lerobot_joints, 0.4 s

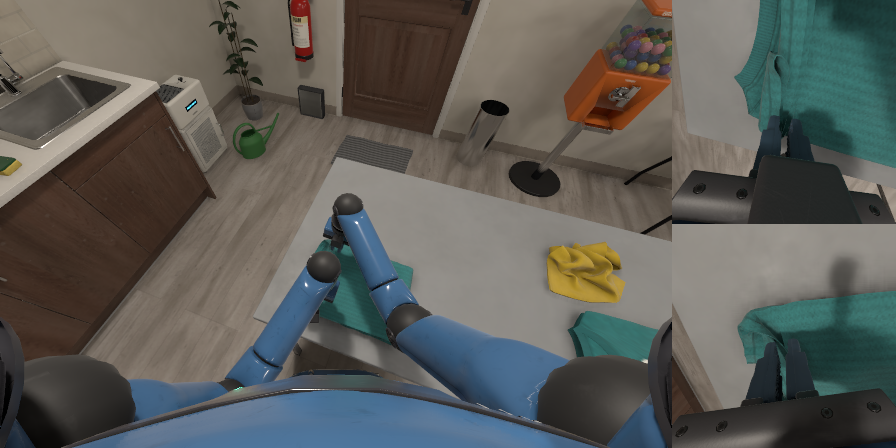R joints -22 21 79 6 -95 -138, 538 -2 852, 4 13 -99, -32 -94 -13, 12. L joints -34 -2 109 -8 -109 13, 370 56 852, 4 13 -99, -32 -94 -14, 12. Torso joints 717. Base. Head 0 56. Camera 101 0 1631, 56 0 -83, 0 -100 0
{"right_j1.pos": -22.4, "right_j2.pos": 21.2, "right_j3.pos": 78.6, "right_j4.pos": 5.8, "right_j5.pos": -94.7, "right_j6.pos": -138.0, "right_grip.pos": 12, "left_j1.pos": -34.0, "left_j2.pos": -2.2, "left_j3.pos": 109.0, "left_j4.pos": -8.0, "left_j5.pos": -108.7, "left_j6.pos": 12.7, "left_grip.pos": 12, "t1.pos": 716.7, "forward.pos": 0.0, "left.pos": 0.0, "turn_left.pos": 0.0, "pan.pos": 0.0, "tilt.pos": 56.0}

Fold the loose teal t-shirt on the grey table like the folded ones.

{"right_j1.pos": -17.8, "right_j2.pos": 14.8, "right_j3.pos": 83.8, "right_j4.pos": 11.0, "right_j5.pos": -90.3, "right_j6.pos": -142.4, "right_grip.pos": 0, "left_j1.pos": -41.9, "left_j2.pos": 0.1, "left_j3.pos": 102.2, "left_j4.pos": -13.1, "left_j5.pos": -107.3, "left_j6.pos": 19.7, "left_grip.pos": 0, "t1.pos": 716.7, "forward.pos": -0.1, "left.pos": -0.1, "turn_left.pos": 0.0, "pan.pos": -0.1, "tilt.pos": 56.0}
